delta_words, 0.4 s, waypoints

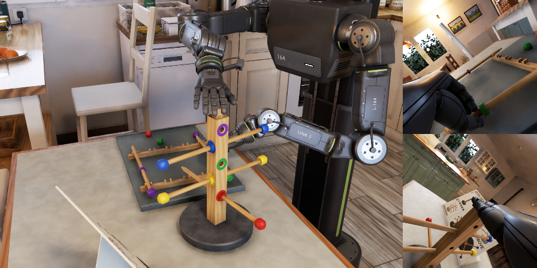R 33 354 808, 1 93 -36, 2 -36 -93, 25, tips 46 87 62, 22 121 81, 3 130 84, -15 122 82, -34 103 71. L 28 574 1015, -40 91 4, 88 38 30, 4, tips 12 -19 105, 17 -34 96, 4 -36 95, -8 -29 83, -18 -34 80. Base. Camera 611, 0 44 90, 100 0 0

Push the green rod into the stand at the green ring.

R left 2 down 15 away 3 tipaway 3 close 15i482486510m521473519r500500500l500499501 L up 5 near 1 tipaway 0 close 4t501489498i500503499m500502499r500500500l501500500 B500500500
